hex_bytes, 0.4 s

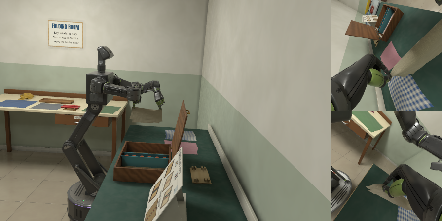R -235 547 2400, 1 100 0, 1 0 100, 0, tips 15 39 124, 17 52 124, 6 45 63, -10 43 56, -22 41 51. L -9 546 2397, 39 92 1, 1 -1 100, 0, tips 16 -40 123, 16 -55 124, 6 -45 63, -10 -43 56, -22 -42 51. Base. Camera 777, 1 23 97, 100 -6 0

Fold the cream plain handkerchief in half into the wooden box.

80281B801800800800FFF80080080080080080080080080080080080080080080080181A801800800800FFF8008008008008008008008008008008008008008008008077AA800
